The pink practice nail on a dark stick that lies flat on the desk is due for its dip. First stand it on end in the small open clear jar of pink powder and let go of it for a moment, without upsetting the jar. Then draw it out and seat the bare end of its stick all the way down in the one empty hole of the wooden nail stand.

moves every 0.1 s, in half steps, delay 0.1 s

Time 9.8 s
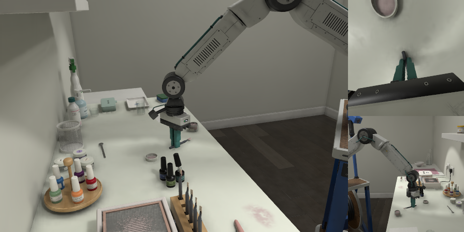C521 R497621484500600500433500574007

R503450503494498497500
R510440510482496498500
R517446517469496497500
R518454521463496499500
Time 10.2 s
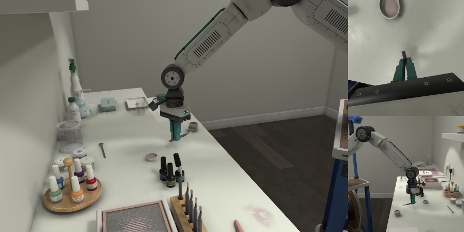C521 R499611485501600490431508572007

R517464520460494502500
R517468520462494506500
R514470520464496509500
R512470519464496512500
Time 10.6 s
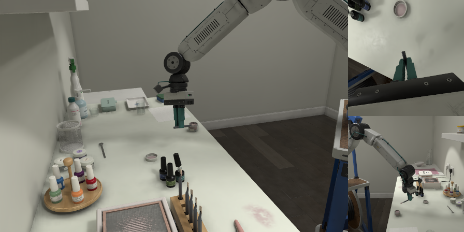C521 R503602490499593463428525564007

R514474520463496514500
R514476520466498516500
R511480520467502518500
R511482520467504521500
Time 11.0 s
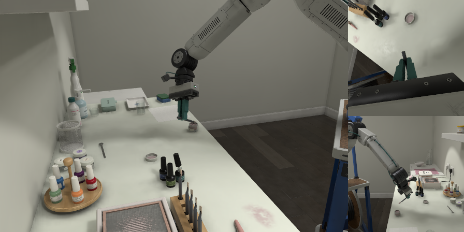C521 R505597494490579440423533555007

R512484521470504524500
R512484524473504524500
R511486526474508525500
R511490526476510526500
